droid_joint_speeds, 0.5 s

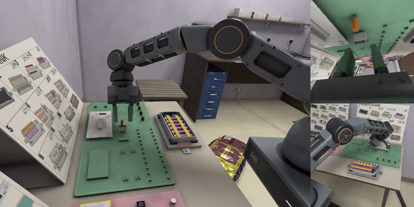R joints 25 60 57 26 84 48, 591 -160 863, -8 53 -85, -99 -15 0, 36. Torso joints 450. Base. Camera 555 385 1192, -10 -89 -44, -99 7 9

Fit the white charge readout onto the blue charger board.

[0.00, 0.04, 0.02, 0.00, -0.05, -0.02, 0.62, 0.000, 0.000, 0.000, 0.000]
